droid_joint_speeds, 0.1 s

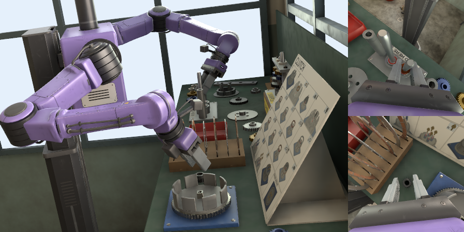R joints 109 147 71 130 71 84 -72, 272 -485 872, 46 26 -85, 50 -87 0, 38. L joints 102 28 65 85 105 110 -154, 420 88 904, -64 -17 -75, -26 97 0, 27. Torso joints 704. Base. Camera 84 -1526 1341, 13 94 -30, 98 -17 -13

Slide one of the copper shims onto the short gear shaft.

[0.00, 0.00, 0.00, 0.00, 0.00, 0.00, 0.00, 0.60, -0.08, -0.04, -0.02, -0.06, -0.01, -0.06, -0.01, 1.00, 0.000, 0.000, 0.000, 0.00]
